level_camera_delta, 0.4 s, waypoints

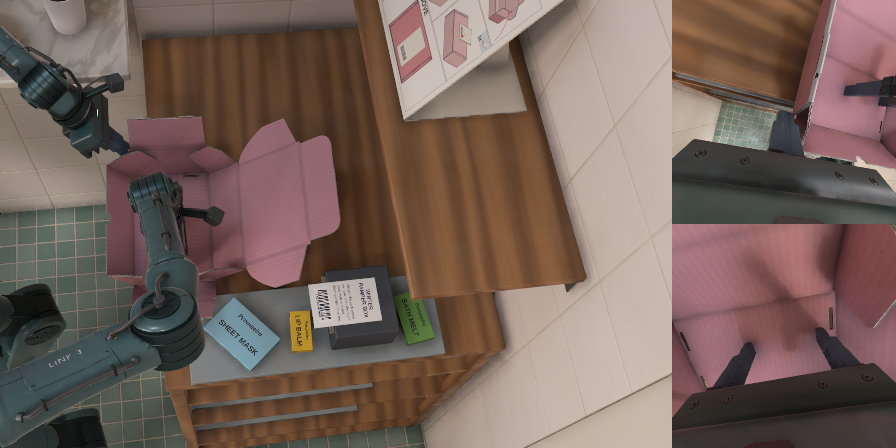R -124 1380 568, 15 99 3, 17 0 -99, 85. L -235 1341 730, 51 86 -5, 16 -15 -98, 0. Base. Camera 2156, 10 91 41, 99 -11 0

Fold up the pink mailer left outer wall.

R498511497500499501501 L507490484493502501500 B500500500
